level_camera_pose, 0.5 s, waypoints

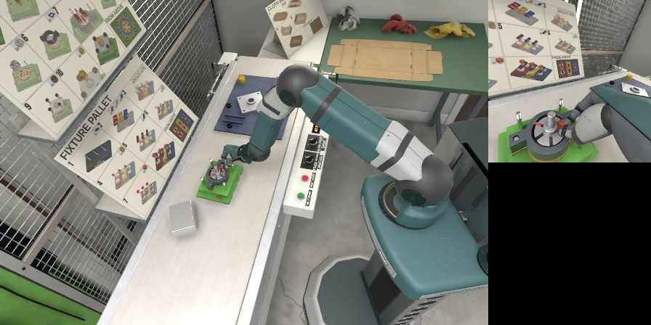R -200 990 735, -49 86 -17, -33 0 95, 0, tips 16 41 124, 17 56 125, 7 45 63. Base. Camera 1077, -10 79 60, 99 12 0
R450747434451586483467500595000t500500500i500500500m500500500 B500500500

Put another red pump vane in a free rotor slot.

R450746434452586483467500595000t501513495i502489496
